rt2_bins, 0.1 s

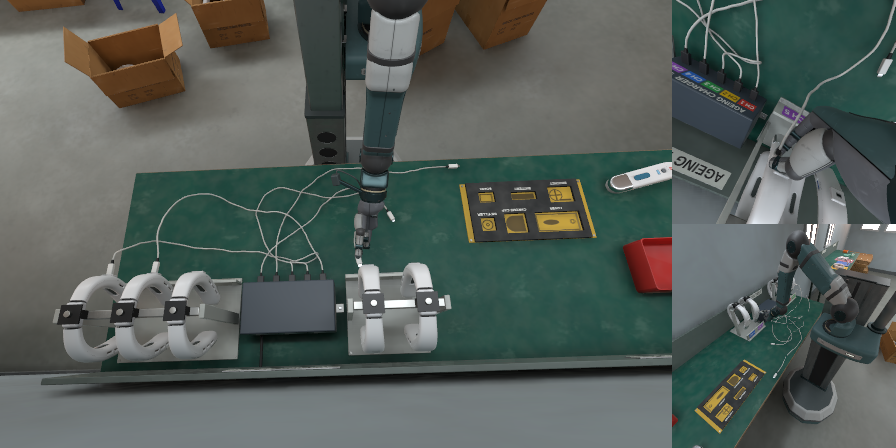R -1 -546 172, -17 -98 -6, 13 4 -99, 0, tips 16 36 124, 16 56 126, 7 45 63. Base. Camera -27 -755 989, -4 33 -94, 100 2 -3

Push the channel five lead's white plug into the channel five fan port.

0 129 128 128 128 128 129 255 128 128 128 128 128 128 128 128 128 128 128 128
